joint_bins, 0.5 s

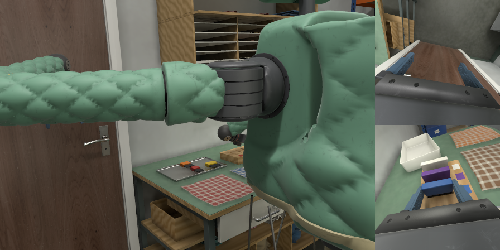R joints 84 47 -116 86 40 -106 -44, 822 -556 879, 2 -91 -42, -100 -2 0, 69. L joints 93 66 -84 102 93 -98 36, 755 467 1159, 0 0 -100, 0 100 0, 110. Torso joints 735. Base. Camera -430 707 1346, 82 -54 -19, -56 -83 -6

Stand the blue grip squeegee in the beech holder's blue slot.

126 127 128 127 128 129 129 137 128 128 128 128 128 128 128 255 128 128 128 128
